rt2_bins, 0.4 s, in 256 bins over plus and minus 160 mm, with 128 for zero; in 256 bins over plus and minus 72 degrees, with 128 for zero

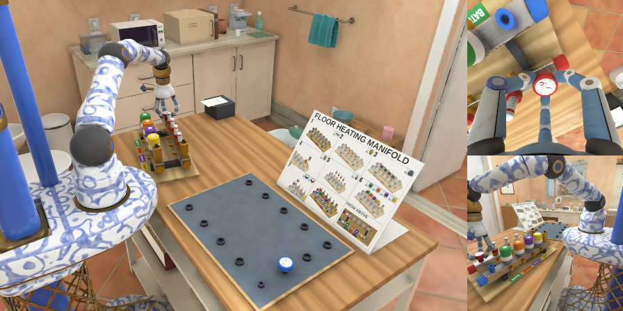R 470 469 104, 3 7 -100, 94 34 6, 35, tips 0 -25 145, 22 12 145, -23 14 145. Base. Camera -97 -944 801, 47 71 -52, 84 -54 1

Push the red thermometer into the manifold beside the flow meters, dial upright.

0 128 128 139 128 128 128 219 128 128 128 128 128 128 128 128 128 128 128 128
